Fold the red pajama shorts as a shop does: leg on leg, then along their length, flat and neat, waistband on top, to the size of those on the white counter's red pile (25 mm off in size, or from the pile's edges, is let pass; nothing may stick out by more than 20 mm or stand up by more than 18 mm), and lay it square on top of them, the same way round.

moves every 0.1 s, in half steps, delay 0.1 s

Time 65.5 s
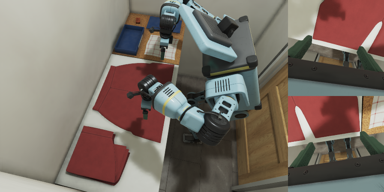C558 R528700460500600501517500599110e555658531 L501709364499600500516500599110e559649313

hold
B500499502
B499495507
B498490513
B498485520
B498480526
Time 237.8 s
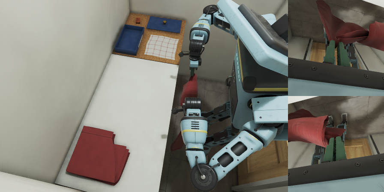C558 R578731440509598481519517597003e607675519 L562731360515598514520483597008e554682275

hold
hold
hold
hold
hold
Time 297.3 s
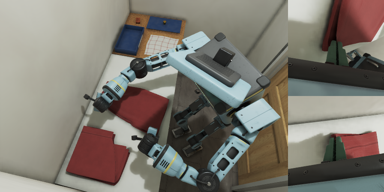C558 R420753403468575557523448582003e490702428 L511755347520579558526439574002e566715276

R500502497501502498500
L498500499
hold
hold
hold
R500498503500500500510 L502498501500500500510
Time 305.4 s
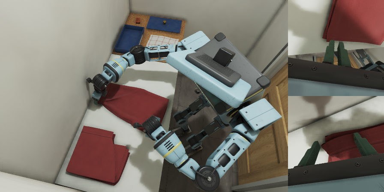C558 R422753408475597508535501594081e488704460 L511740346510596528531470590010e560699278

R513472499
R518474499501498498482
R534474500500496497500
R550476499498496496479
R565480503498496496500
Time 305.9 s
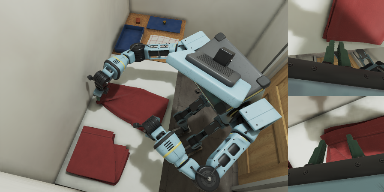C558 R428745408477597508533500595044e488701465 L511740346510596528531470590010e560699278

R572484503500496497483
R574488504501496496500
R572490503499496494490
R566492501
R555496503500498497500
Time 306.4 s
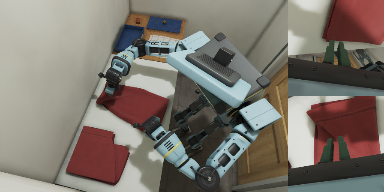C558 R448741409479598506529500596010e491702475 L511740347510596528531470590010e560699278

R533498502
hold
hold
hold
R488506503500494500500
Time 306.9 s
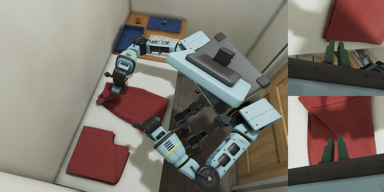C558 R454741409480598506528500596010e492702476 L511740346510596528531470590010e560699278

R477512508500486500500
R469516512500482497500
R466518513500480497503
R463520513500478500500
R463524513500474500496
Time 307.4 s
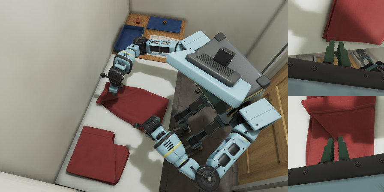C558 R446745411481598503514500599013e492703477 L511740347510596528531470590010e560699278

R469524512500472497500
R475524511500472497500
R483524507500476500500
R489526505500482500500
R493526503
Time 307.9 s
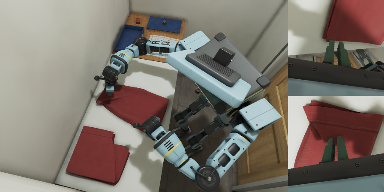C558 R439751414482598498489500599009e493705478 L511740347510596528531470590010e560699278

R497524500500498500500
R500522500
R499520502
R499518502
R500514500500500500507
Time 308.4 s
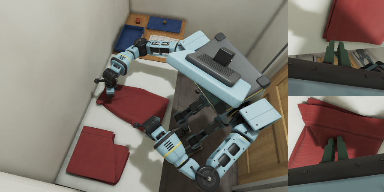C558 R439757414483598498487500599009e493707478 L511740347510596528531470590010e560699278

R501508496
R501502491498500499511
R500500490
R500502490500500500509
R501502488
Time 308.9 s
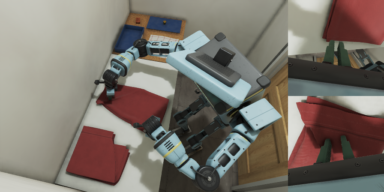C558 R439759413483599497487500599031e493708476 L511740347510596528531470590010e560699278

R503500490497500500509
R503500490
R501502491500500500509
R501502488
R500502490500500500508
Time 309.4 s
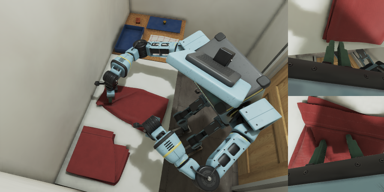C558 R439759410483598497487501599050e492708475 L511740347510596528531470590010e560699278

R500500490
R503500490498500499510
R503502490
R500502490500500500508
R500502490
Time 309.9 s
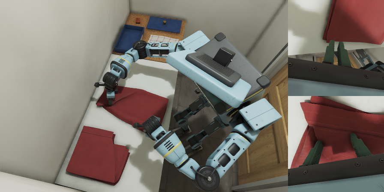C558 R439759408483599496487502599074e492708473 L511740347510596528531470590010e560699278

R501502491500500500509
R503502490
R501502491500500500509
R500500490
R500500490500500500508
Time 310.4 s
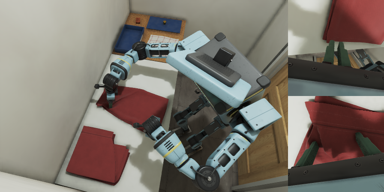C558 R440759405483599496487501599093e491708471 L511740347510596528531470590010e560699278

R501502488
R501502491500500500509
R501500491
R501500491
hold
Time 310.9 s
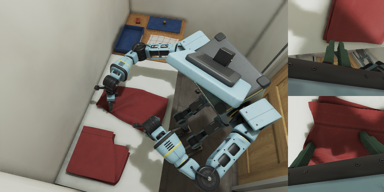C558 R440759402483599497486501599110e491708469 L511740347510596528531470590010e560699278

hold
hold
R499494494500502500497
R499486492500502500495
R500480490
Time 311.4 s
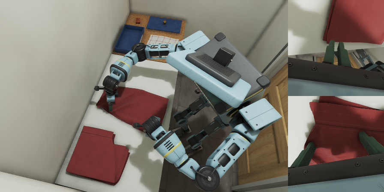C558 R440757401483599497487501599105e490708468 L511740347510596528531470590010e560699278

R500476493500502500500
R503474492
R505474494500504500493
R506474495500506500500
R512474497502508501491
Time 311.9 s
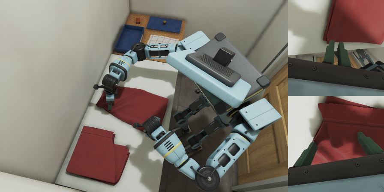C558 R441750399483599498490501600098e489705466 L511740347510596528531470590010e560699278

R521472498502514501500
R529472501500520500490
R540474502500524500500
R552476503501524498491
R562476506501524498500
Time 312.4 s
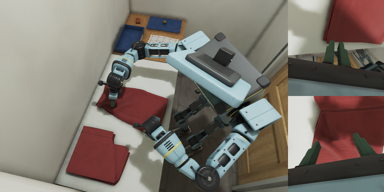C558 R451743399482598502509500600070e489703468 L511740347510596528531470590010e560699278

R571478507500524500492
R577480509500522500500e502478524
R581482512500522497493e501464526
R579484510500520497500e501466518
R573488511501518498496e502472514
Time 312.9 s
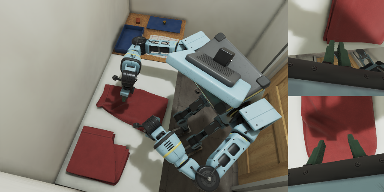C558 R472737402483598505530501595055e490697474 L511740347510596528531470590010e560699278

R565490510501514498500e501478508
R554492507501512498500e500480507
R531496505e500486507
hold
R500500500498500499500
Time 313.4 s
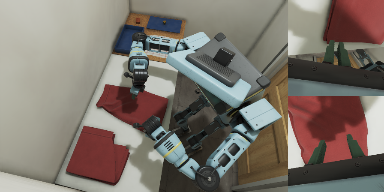C558 R483736404484598507538500593051e490693476 L511740347510596528531470590010e560699278

hold
R501500498 L500500500499502502500
R508500499500506500500 L500500500499508502500
R518500499502512501500e497490493 L503500500499512504503
R524500498502516501500e496486495 L503500500499516504503
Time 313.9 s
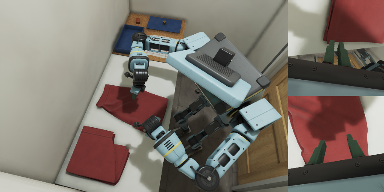C558 R485736403484598507542500591051e490692475 L511740347509596527536472589013e560698278

R527500497500518503497e496486495 L503500500499518504500
R528502498500520503500e497488488 L503500500498520506500
R528502498500522500500e497488488 L503500500497522508503
R531502498499524502500e497490488 L504502501498524506500
R534502497500524503500e496484482 L504502501498526506500
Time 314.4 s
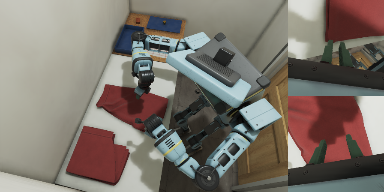C558 R493736403484598510560501580048e489689473 L512740346509597523555475580016e559698278

R535502496500526503500e496472482 L504500501499528509500
R537504497502528501497e495474479 L504500501499528509504
R538504495502530501500e494484478 L504502501499528509500
R538504495500530503500e494494474 L503502502497530510503
R535504496500530503500e495496476 L503500502497532510500
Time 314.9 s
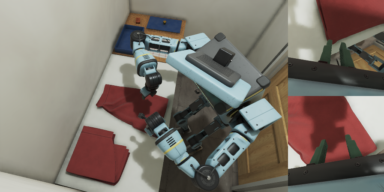C558 R503737402484598515579503561045e488684466 L513741347506598519577483562023e559698278

R535508496500530503500e495492476 L504502501497532510503
R536508494500532503500e496490472 L504502501497532510500
R536506494500534503497e496496472 L504502501496532509500
R535508496500534503500e497502470 L505502504496534509500
R532508496500532503500e497502473 L505504504499534509505
